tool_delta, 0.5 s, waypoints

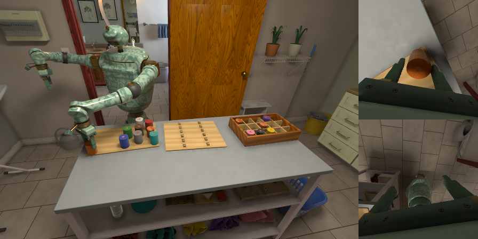R -934 460 1165, 0 100 1, -48 -1 87, 110. L -468 604 695, 0 100 0, -83 0 55, 62. Base. Camera 1492, 1 53 85, 100 -2 0

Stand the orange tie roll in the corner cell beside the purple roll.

L500500508500500500500
